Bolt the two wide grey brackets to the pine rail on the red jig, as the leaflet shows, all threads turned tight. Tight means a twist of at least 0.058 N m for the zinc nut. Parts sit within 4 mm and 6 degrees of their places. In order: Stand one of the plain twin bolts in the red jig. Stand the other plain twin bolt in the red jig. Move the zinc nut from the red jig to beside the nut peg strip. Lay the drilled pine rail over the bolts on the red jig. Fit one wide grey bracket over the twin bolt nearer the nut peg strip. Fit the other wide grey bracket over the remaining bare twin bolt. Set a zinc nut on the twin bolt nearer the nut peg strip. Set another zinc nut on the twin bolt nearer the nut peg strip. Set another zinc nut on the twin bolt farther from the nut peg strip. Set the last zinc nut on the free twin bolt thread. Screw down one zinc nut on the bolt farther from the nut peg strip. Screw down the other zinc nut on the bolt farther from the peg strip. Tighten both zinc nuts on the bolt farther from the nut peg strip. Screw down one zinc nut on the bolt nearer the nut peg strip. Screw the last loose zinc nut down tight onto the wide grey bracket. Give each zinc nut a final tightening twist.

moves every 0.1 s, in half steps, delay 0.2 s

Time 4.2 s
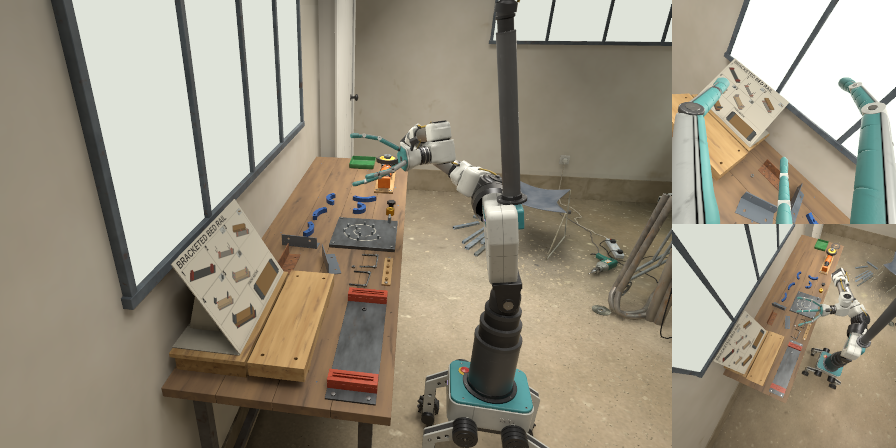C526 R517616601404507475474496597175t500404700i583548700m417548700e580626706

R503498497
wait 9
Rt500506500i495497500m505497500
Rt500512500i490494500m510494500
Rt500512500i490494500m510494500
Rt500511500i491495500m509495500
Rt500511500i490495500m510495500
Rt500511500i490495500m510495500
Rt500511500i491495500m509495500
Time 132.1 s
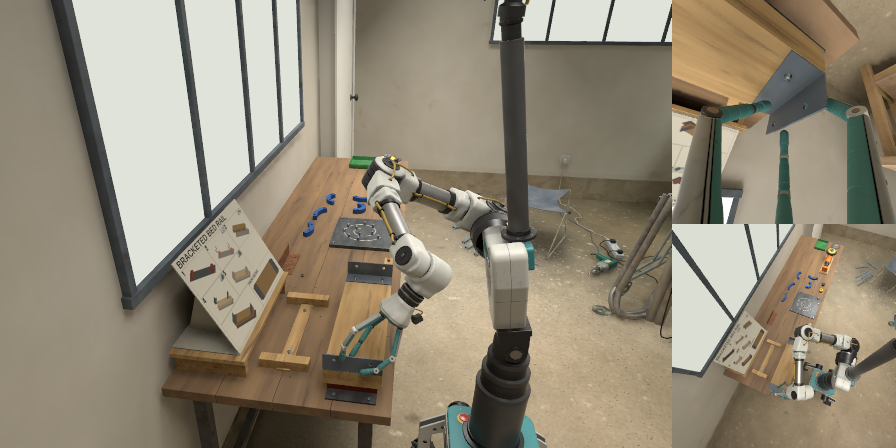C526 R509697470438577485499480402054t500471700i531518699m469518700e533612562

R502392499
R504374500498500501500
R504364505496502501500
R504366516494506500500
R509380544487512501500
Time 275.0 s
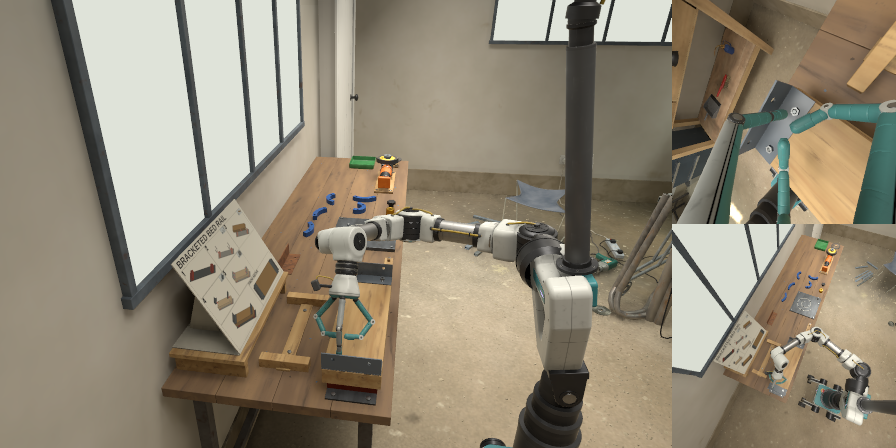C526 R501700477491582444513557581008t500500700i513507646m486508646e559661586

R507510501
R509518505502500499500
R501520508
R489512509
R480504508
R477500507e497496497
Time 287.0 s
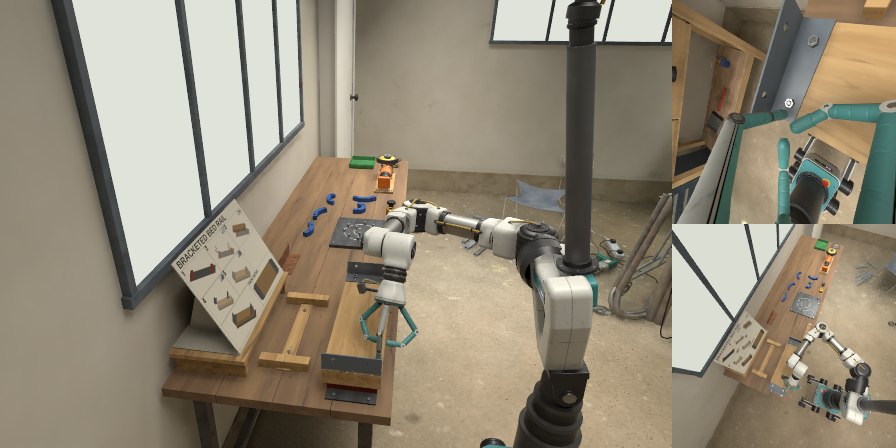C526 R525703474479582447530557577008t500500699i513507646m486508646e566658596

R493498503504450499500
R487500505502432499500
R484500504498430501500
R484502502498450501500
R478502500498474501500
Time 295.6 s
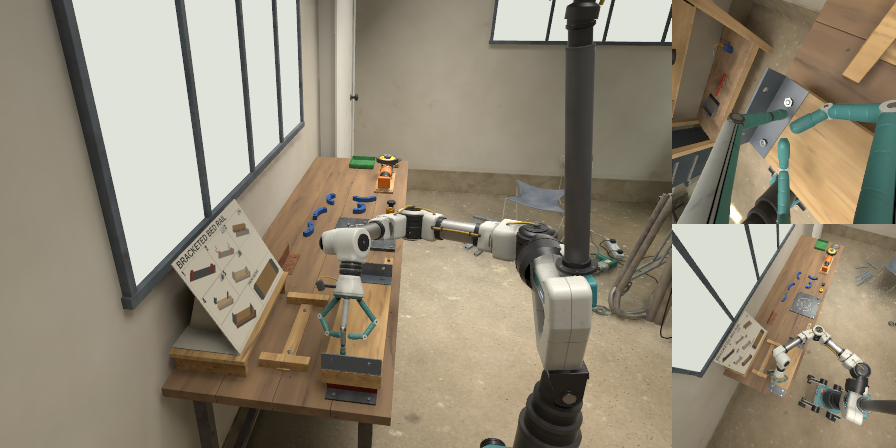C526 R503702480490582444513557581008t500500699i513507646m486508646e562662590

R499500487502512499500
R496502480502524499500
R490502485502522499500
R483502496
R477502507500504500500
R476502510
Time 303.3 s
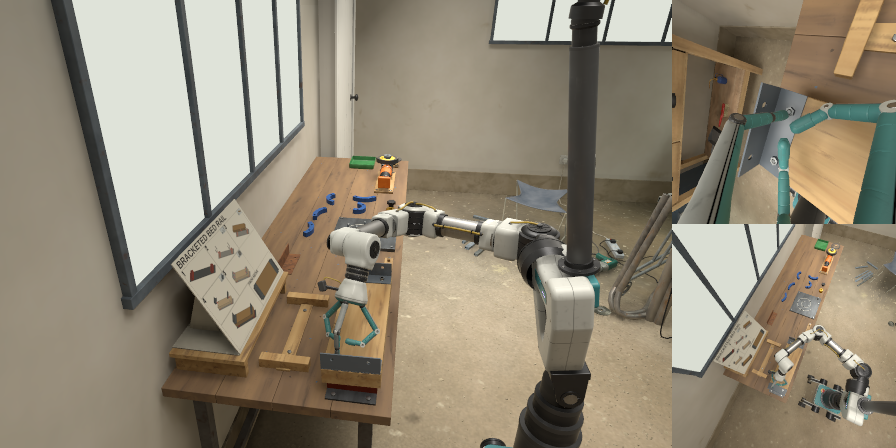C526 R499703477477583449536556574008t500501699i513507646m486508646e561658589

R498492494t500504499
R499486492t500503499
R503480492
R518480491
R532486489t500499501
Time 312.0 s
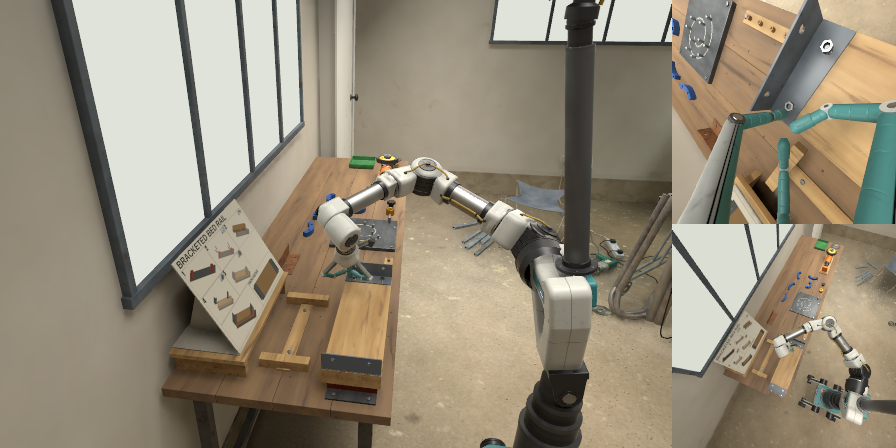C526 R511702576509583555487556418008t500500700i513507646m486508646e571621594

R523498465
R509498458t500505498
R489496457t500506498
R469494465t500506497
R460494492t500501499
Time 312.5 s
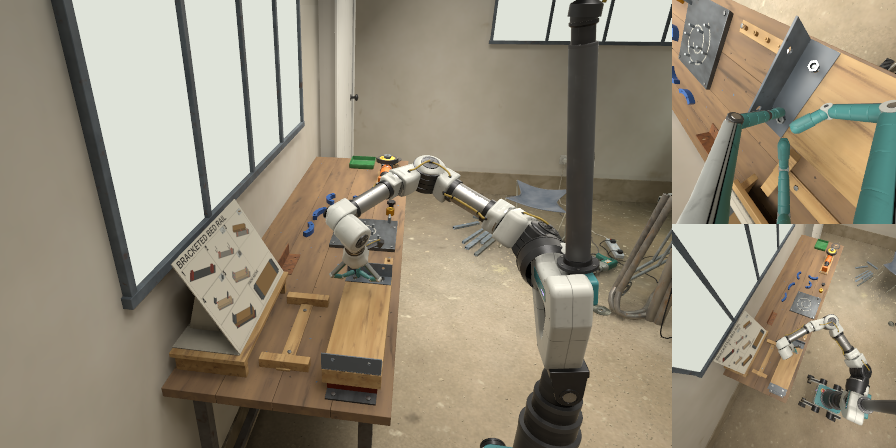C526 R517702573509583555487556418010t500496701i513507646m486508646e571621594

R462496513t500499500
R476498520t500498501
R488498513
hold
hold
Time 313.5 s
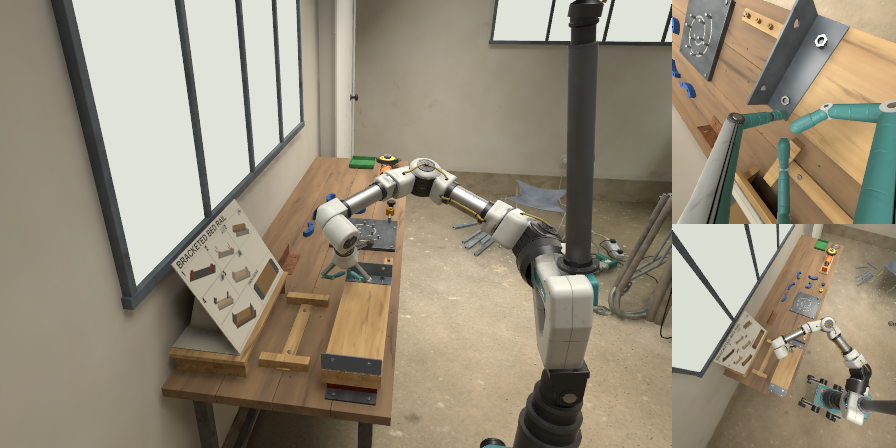C526 R510702574509582556487557419008t500500699i513507646m486508646e568622591

R536496494
R535496480
R524496464e494492490
R508496456t500505499e486482476
R487494456t500506498e475480460
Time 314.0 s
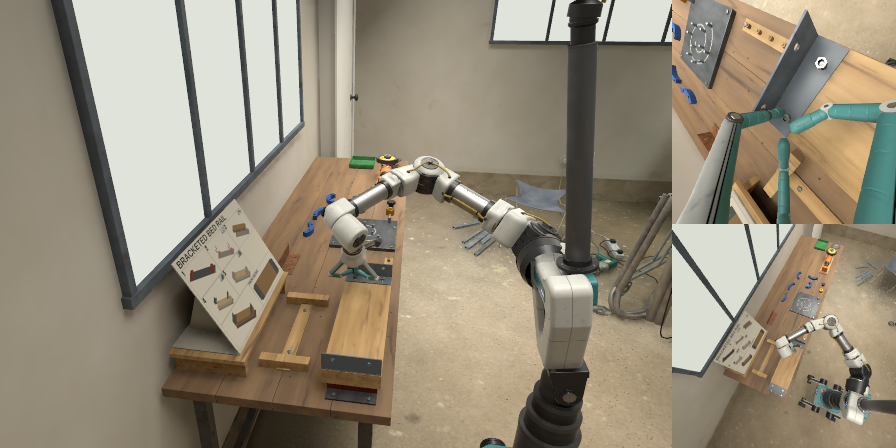C526 R516702575509582556487557419011t500496701i513507646m486508646e571622595

R469492465t500506498e473484459
R463494493t500502499e481496473
R464498519t500499500
R479500539
R500500543
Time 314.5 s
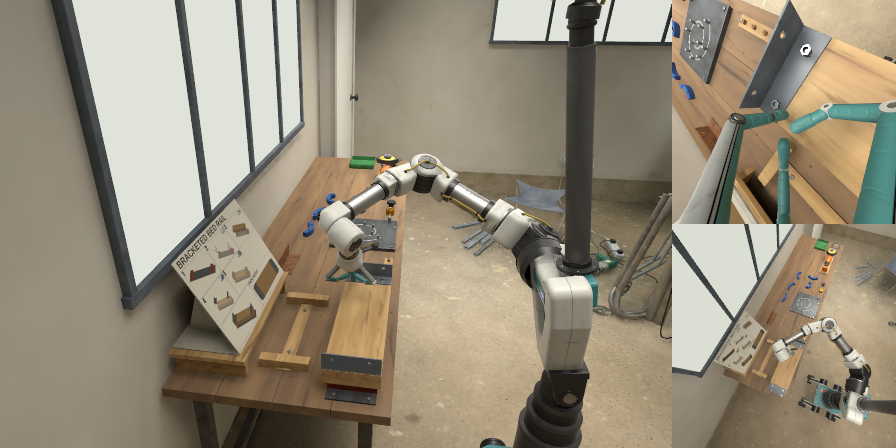C526 R511702570509582556487557419009t500502699i513507646m486508646e567618587

R522498532
R534498514
R536496494
R533496480
R524496464
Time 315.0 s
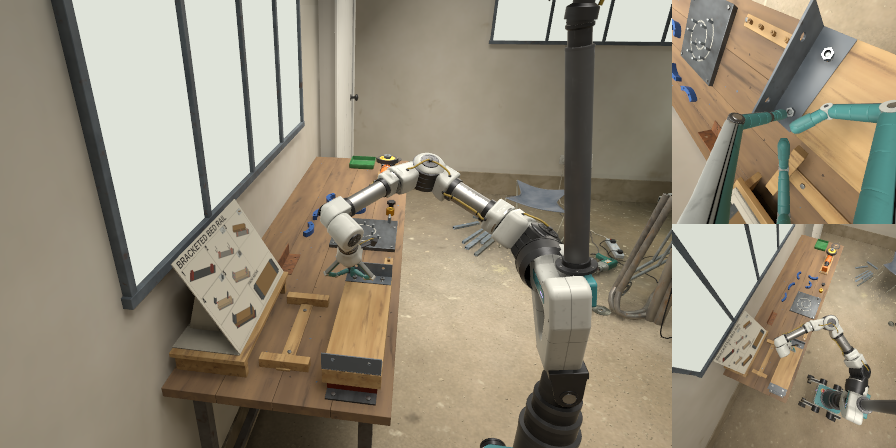C526 R513702576509582556487557419009t500498700i513507646m486508646e571618593

R510496455t500505499
R488496455t500507498
R469494465t500507498
R460496492t500501499
R462496518t500499500
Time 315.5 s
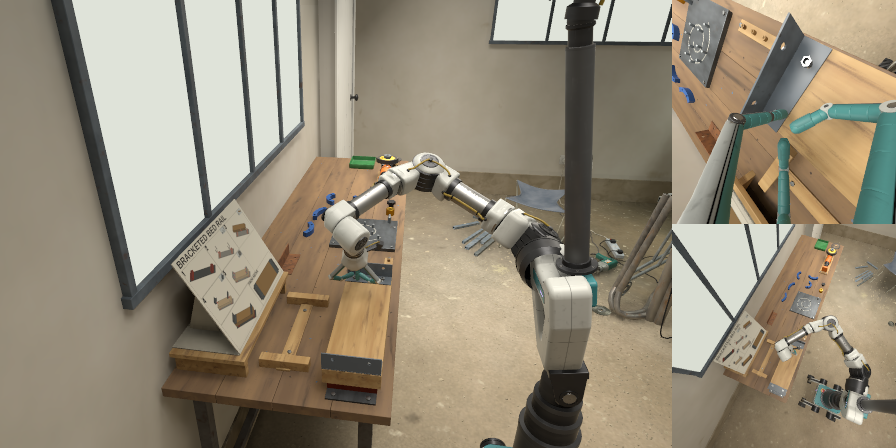C526 R514702569509582556487557419009t500502699i513507646m486508646e568618589

R480500536t500498501
R502500542
R523500532
R534498514
R536498494e514496514
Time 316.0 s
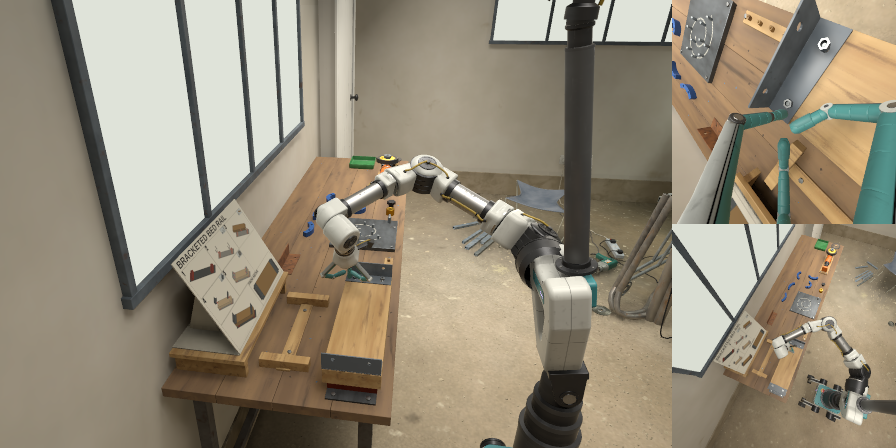C526 R510702574509582556487557419008t500500700i513507646m486508646e568619590

R533496480e505494502
R523496467e494496491
R509496458t500505497e484500481
R487494456t500506497
R470492463t500507497
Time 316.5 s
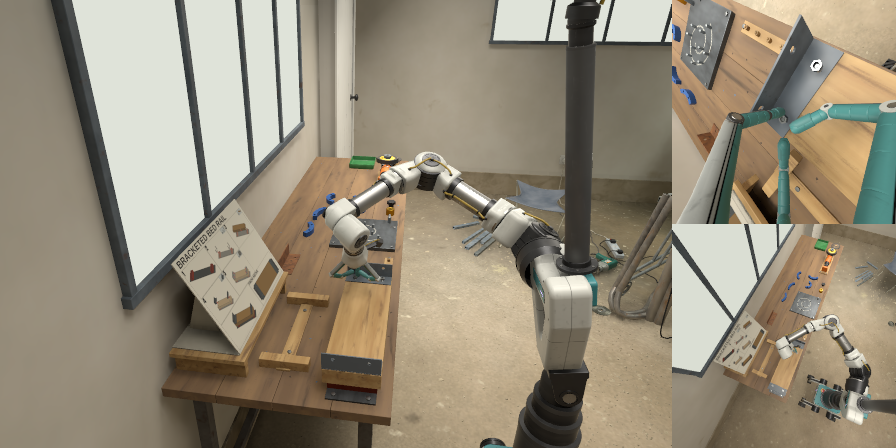C526 R517702573509582556487557419010t500496701i513507646m486508646e571618592

R462494492t500501500
R464498517
R481500538t500498501
R500502543
R522500532
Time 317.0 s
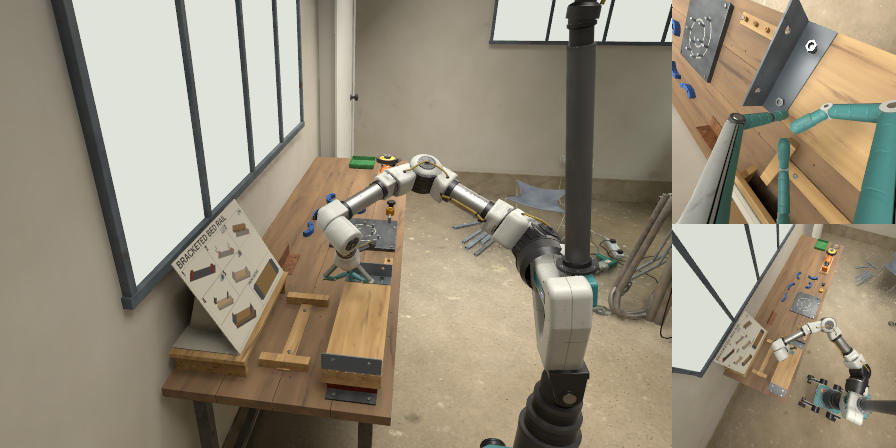C526 R510702570509582556487557419008t500501699i513507646m486508646e567618587

R534498514
R536496494
R535496480
R524496464t500503499
R509496458t500505498
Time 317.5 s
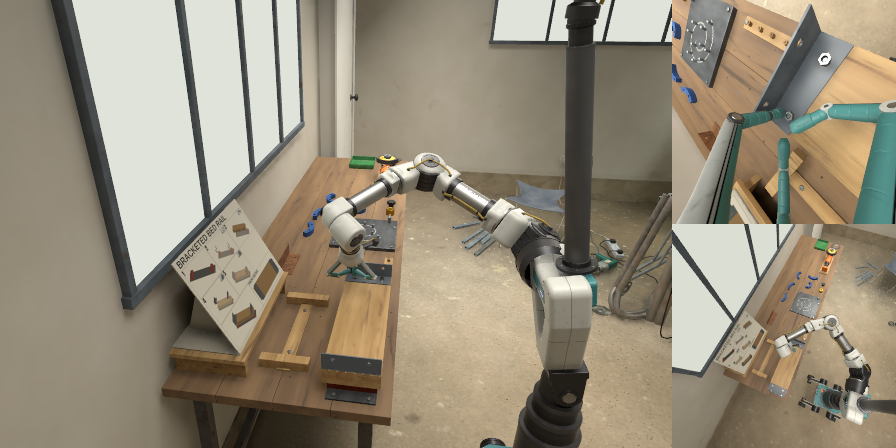C526 R514702576509582556487557419010t500496701i513507646m486508646e571618593

R487494458t500506498
R469494467t500505498
R462494492t500501500
R462498513t500499500
R474498521
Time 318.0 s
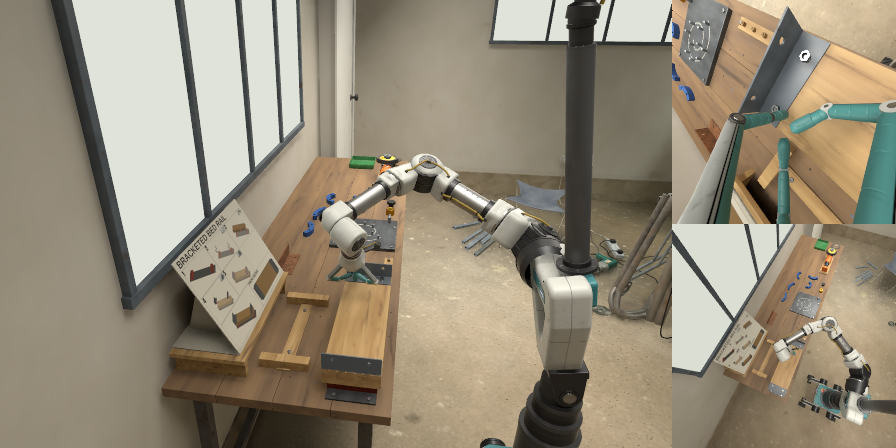C526 R512702569509582556487557419009t500502699i513507646m486508646e567618588

hold
hold
hold
hold
R506500515e508496510
R513500527
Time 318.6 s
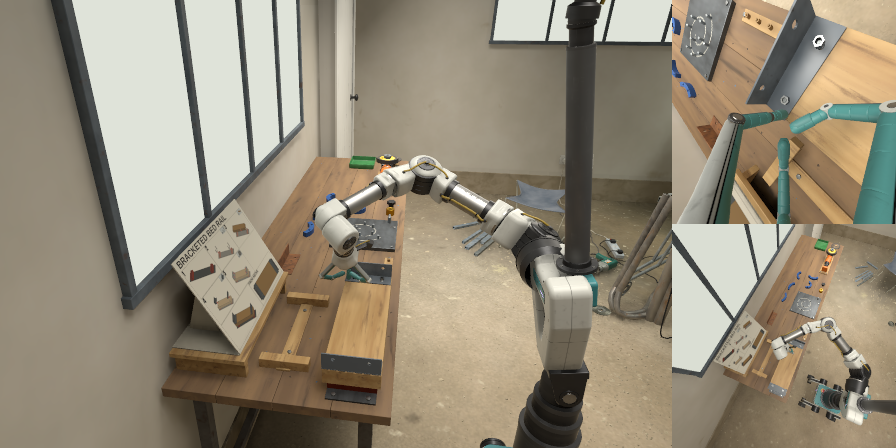C526 R509702571509582556487557419008t500501699i513507646m486508646e567619588

R525500529
R534498514
R535496495
R533496480
R524496464
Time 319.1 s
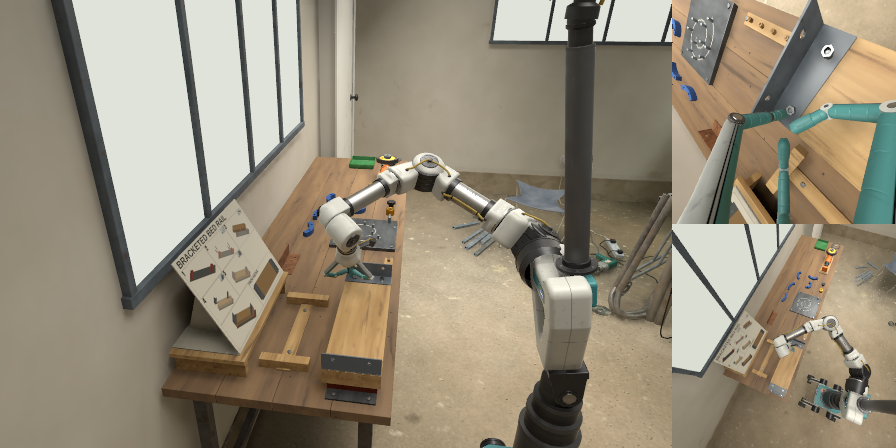C526 R513702576509582556487557419008t500499700i513507646m486508646e571618592

R511496457
R488496455t500506498
R469496467t500506498
R460496492t500502500
R462498518t500499501
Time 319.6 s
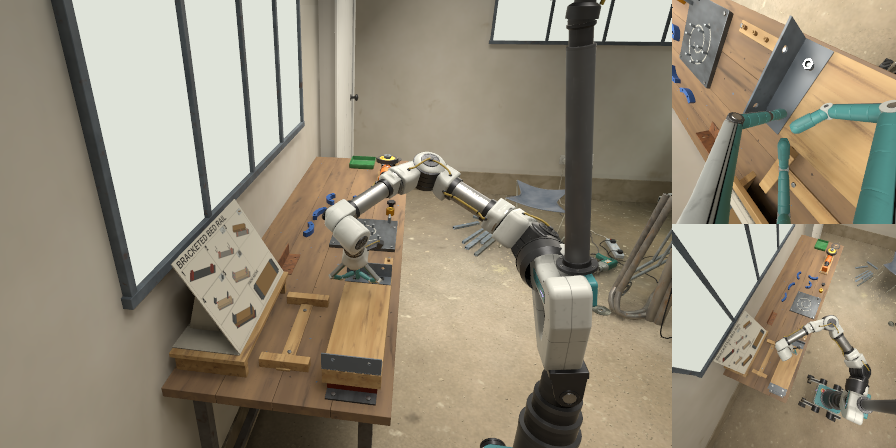C526 R515702569509582556487557419008t500501699i513507646m486508646e568618589

R481500538
R502502542
R523500532
R534498514
R535496495
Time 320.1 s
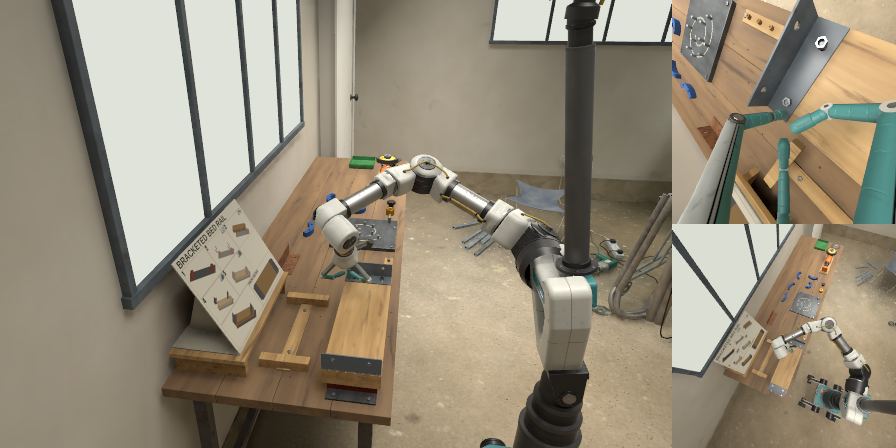C526 R510702575509583556487557419008t500500700i513507646m486508646e569619591

R533496480
R523496465t500503498
R509494458
R487494456t500507497
R469494465t500507497
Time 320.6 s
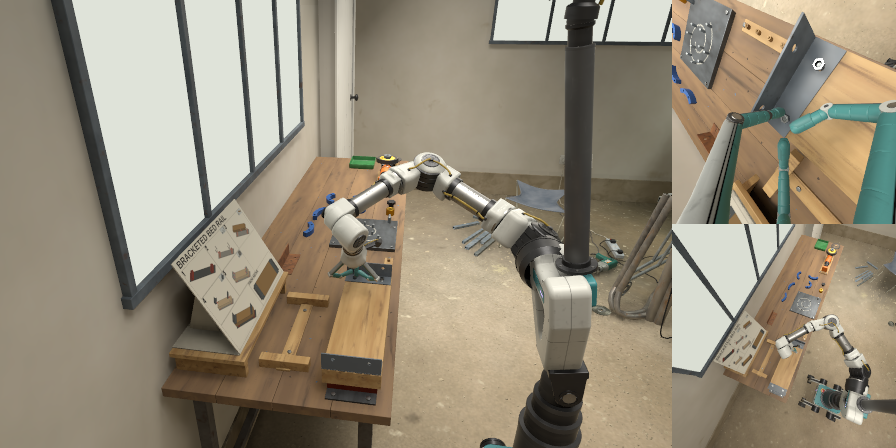C526 R516702573509582556487557419011t500495701i513507646m486508646e571618592

R462496492t500502499
R464498517t500499501e489504489
R481500538
R500500543t500498501
R523498532
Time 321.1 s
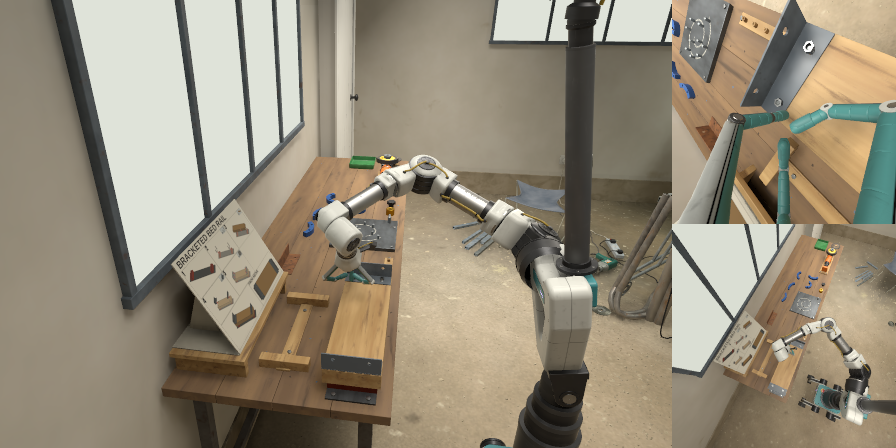C526 R510702571509582556487557419009t500501699i513507646m486508646e567618588

R534496514
R536496494
R533498480
R523498465
R509498458t500505499
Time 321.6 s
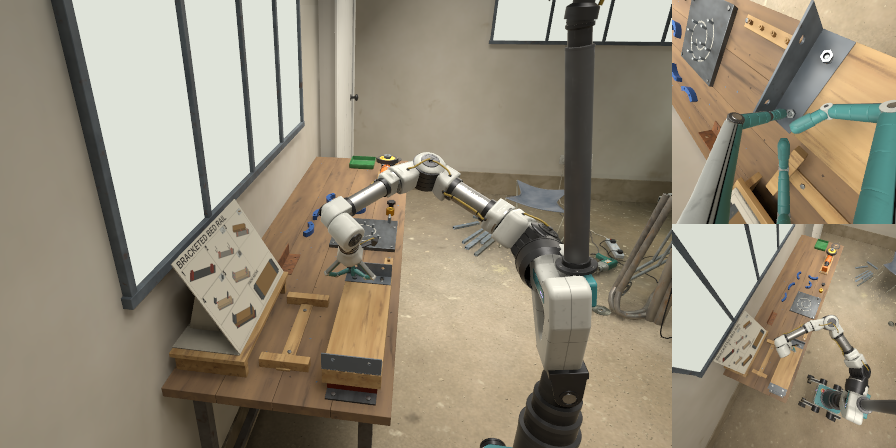C526 R514702576509582556487557419010t500497701i513507646m486508646e572618593

R489498457t500506498
R471498466t500507498
R459496490
R462496518t500499500
R480498536
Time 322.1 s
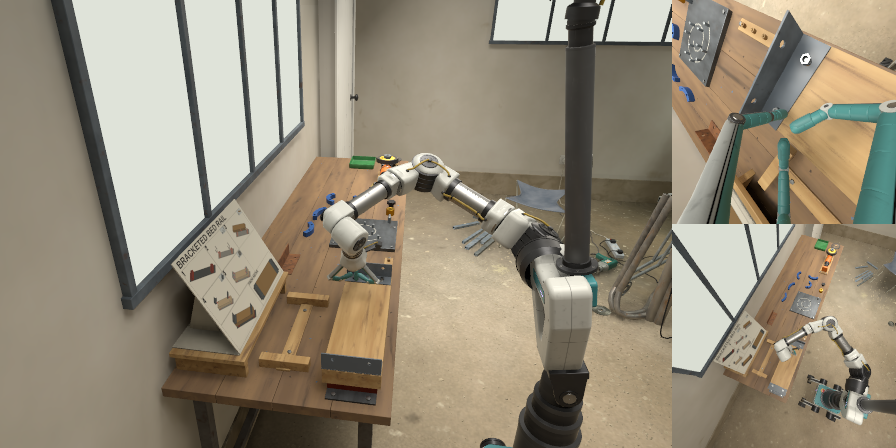C526 R513702569509582556487557419009t500502699i513507646m486508646e567618588

R500500543
R521500530
R534498514
R537498496
R533498480e505494502
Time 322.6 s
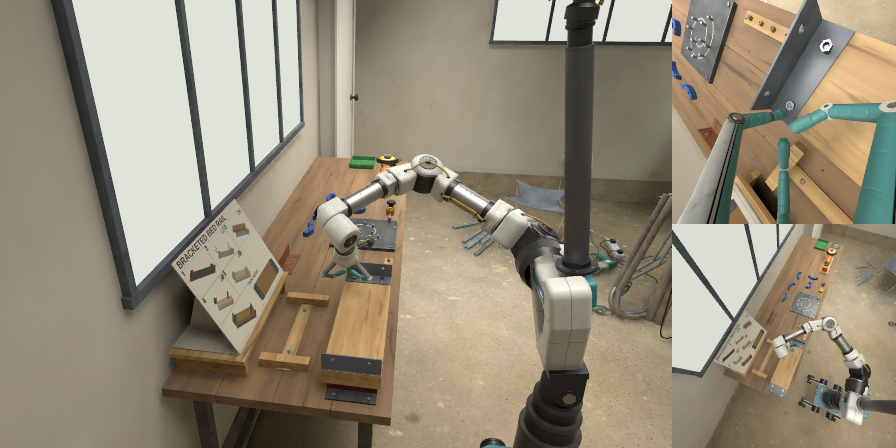C526 R511702576509583556487556419008t500500699i513507646m486508646e570619592

R525498466
R509496458t500505499
R489498457t500506499
R470496469t500504499
R463496493t500501500
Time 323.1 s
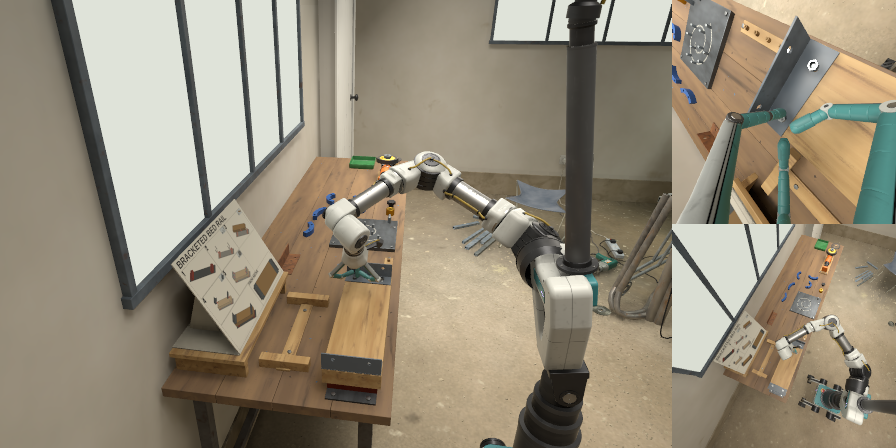C526 R516702571509582556487557419008t500499700i513507646m486508646e570617590

R463496515t500499500
R474498521t500498500
hold
hold
hold
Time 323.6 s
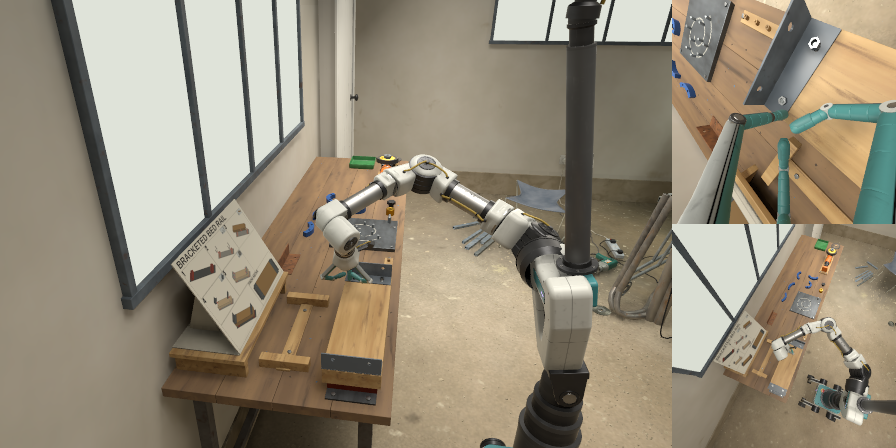C526 R509702571509582556487557419008t500500699i513507646m486508646e567619587

hold
hold
R508498514
R516500528500502500500
R526500528
R534500514
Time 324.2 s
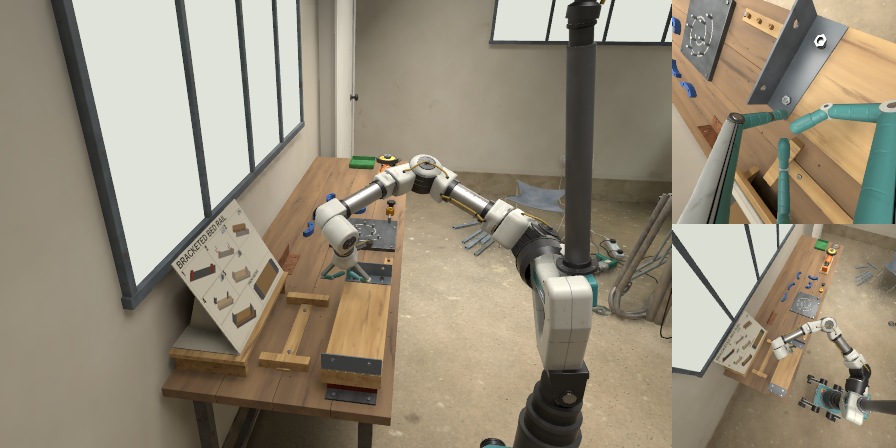C526 R509702574509582556487557419008t500500699i513507646m486508646e568619589

R535498495
R533496480
R523496467
R509496458t500505499
R487498458t500506499
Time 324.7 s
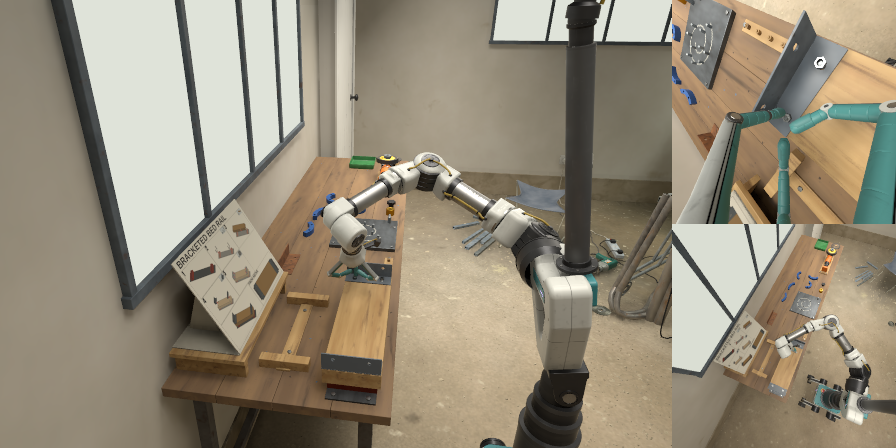C526 R516702575509582556486557419010t500496701i513507646m486508646e571618593

R470496469t500504499
R463496493t500501500
R464496519t500498500
R481498538e506502510
R500500543
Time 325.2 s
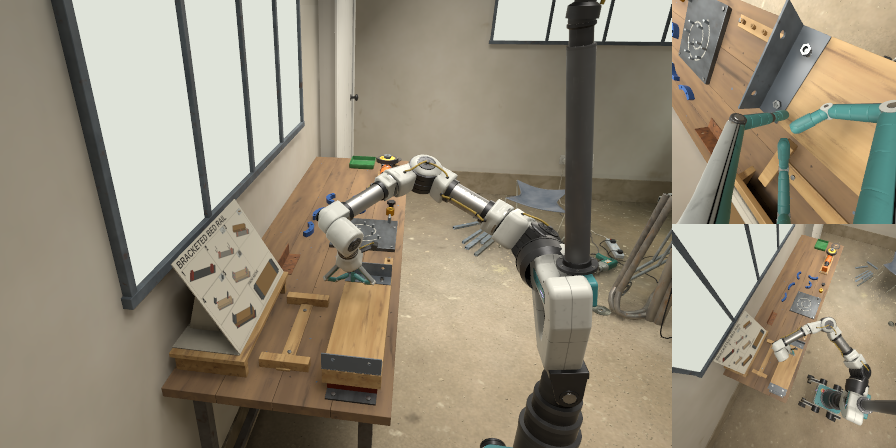C526 R511702570510582556486557419009t500501700i513507646m486508646e567619588

R521498530
R534498514
R536496494
R533498480
R523498467t500503499
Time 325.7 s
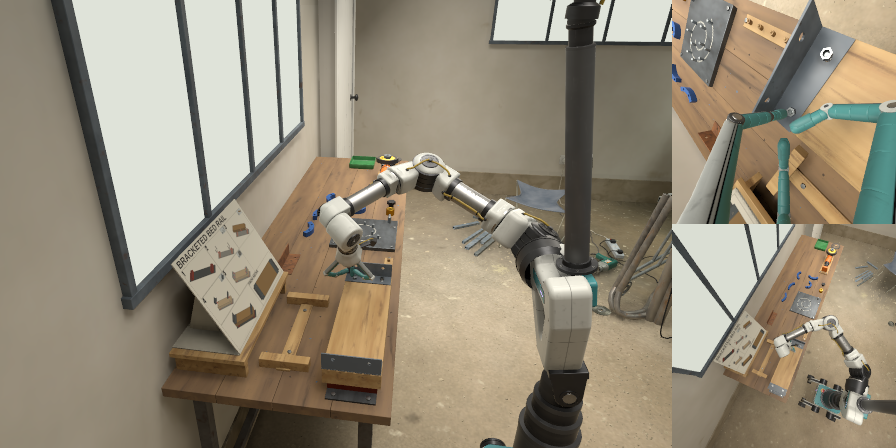C526 R513702576509583556486556419009t500498700i513507646m486508646e571618592

R508498460
R488498460t500505499
R470496469t500505499
R460496492t500503499
R460496514t500499500
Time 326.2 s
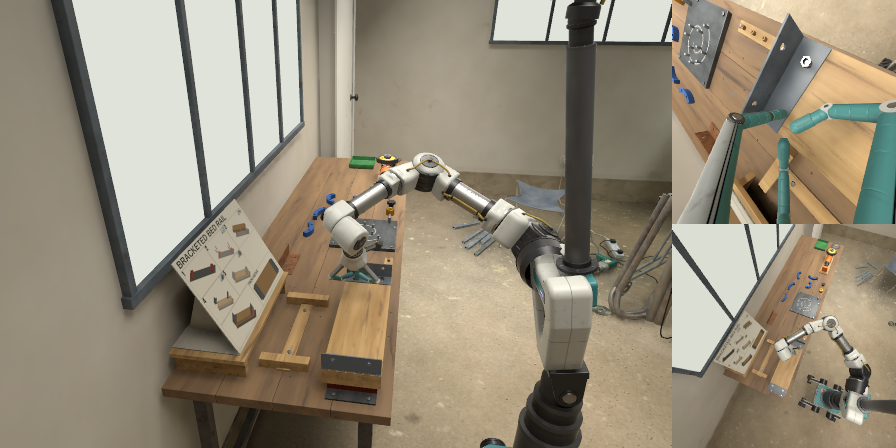C526 R514702569510582556486557419009t500501700i513507646m486508646e568618589

R474498521
hold
hold
hold
hold
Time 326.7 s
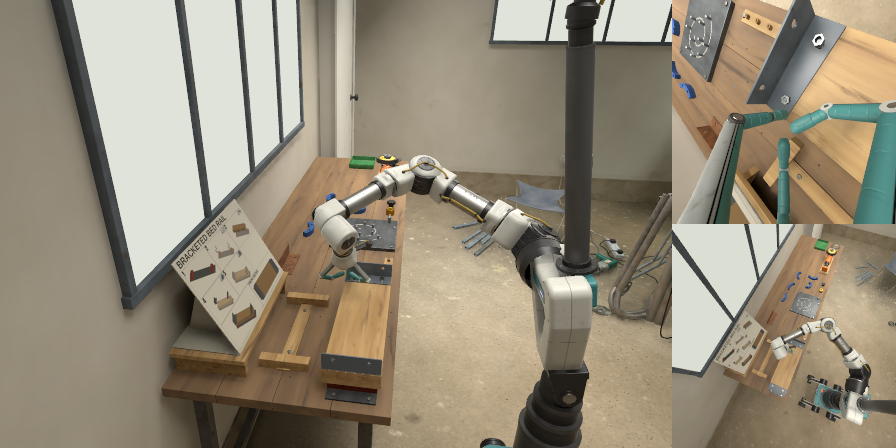C526 R509702572510582556486557419008t500500699i513507646m486508646e567619588

R501470497
R505442496
R517414495
R539408495e535454512
R568428492e550440517
R593460491500498500500e556450527
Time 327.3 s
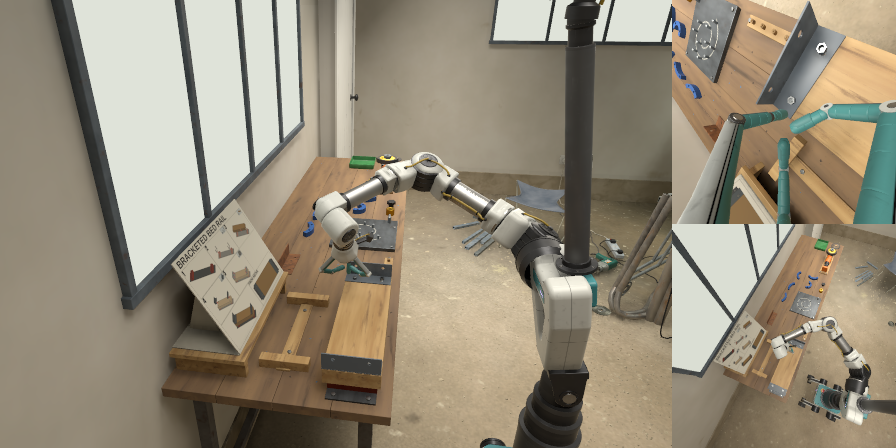C526 R510692571509583556486556419008t500500699i513507646m486508646e571613588

R601508488e546478533
R591546491e530508537
R564574494e509524527
R539580495e491536516
R520568496e486532508
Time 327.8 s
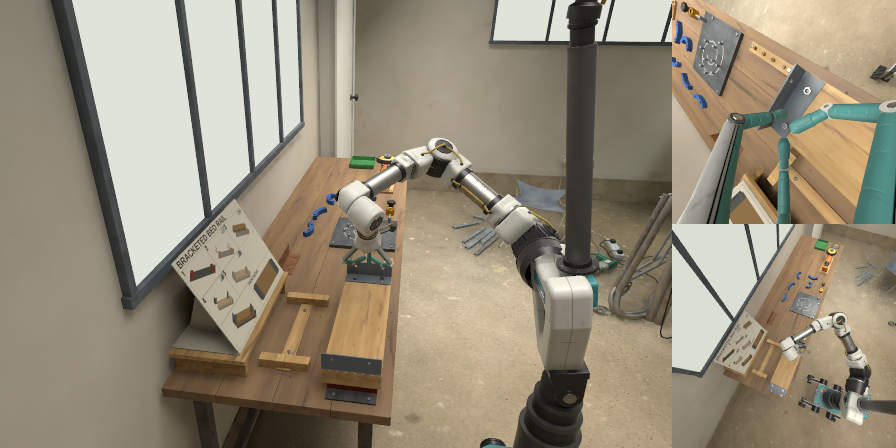C526 R527689570508583556487556418008t500500699i513507646m486508646e579607594

R509552496
R503528497
hold
R501502497
hold
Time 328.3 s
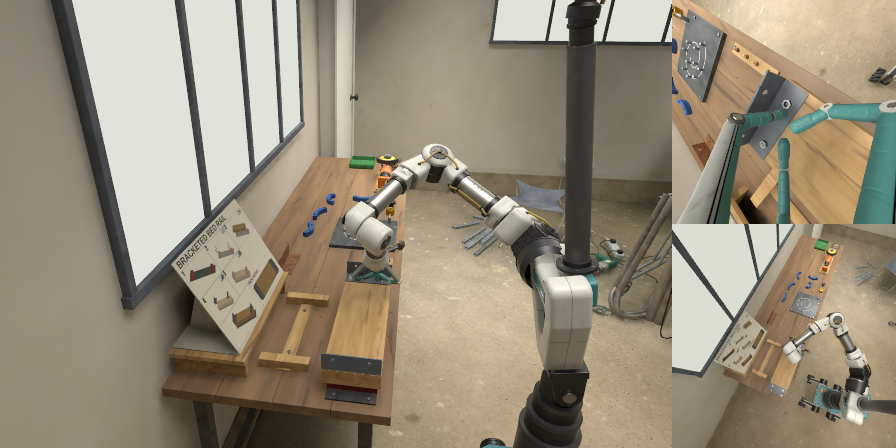C526 R532703570509583556487556419008t500500700i513507646m486508646e577613595

hold
R504496509
R507492519
R518492519
R530492510
R536496492
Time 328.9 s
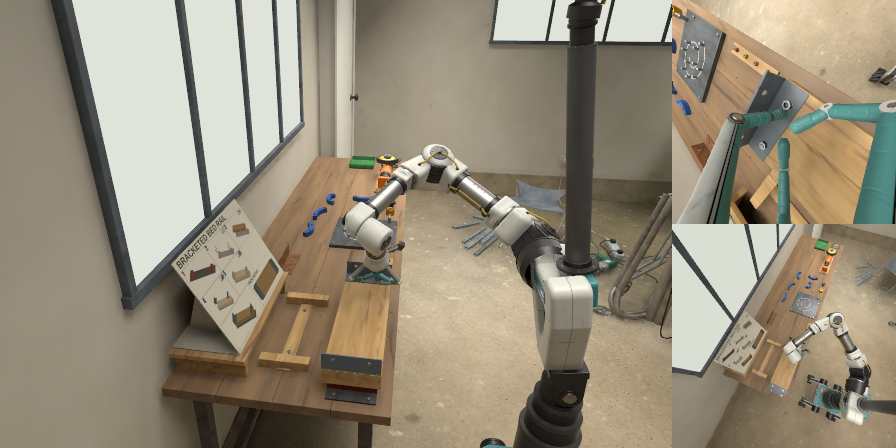C526 R532703572509583556487556418008t500500699i513507646m486508646e579613597

R533496480
R523498465
R509496458
R487494458t500506498
R469492467t500506498
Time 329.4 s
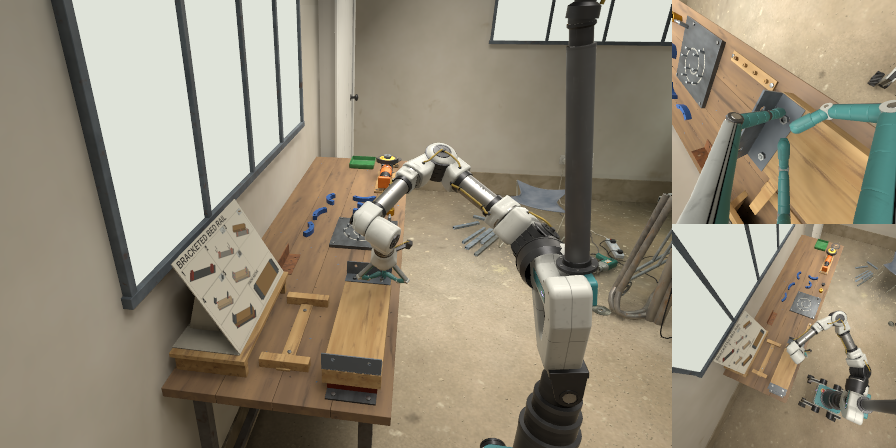C526 R539702570509583556487556418011t500496701i513507646m486508646e579612597

R460496492
R462498518t500499500
R480500536
R500500543
R521500530
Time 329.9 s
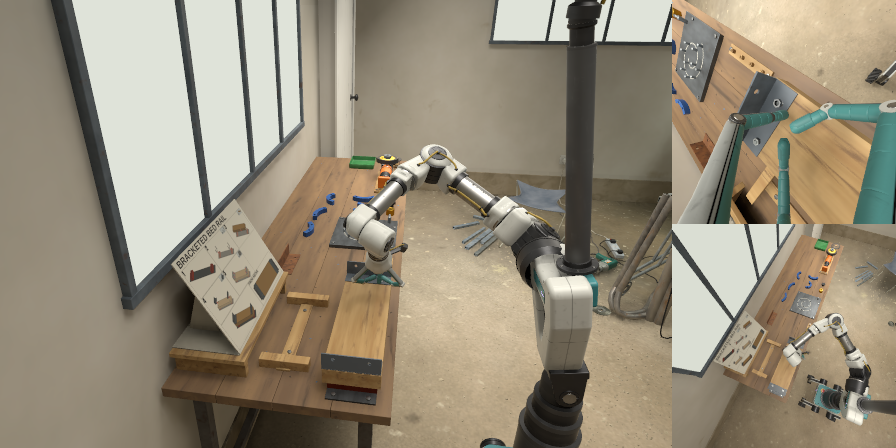C526 R533702566509583556487556418009t500502699i513507646m486508646e576612594

R534498514e523498519
R536496494
R533496480
R523496465
R509496458t500504499
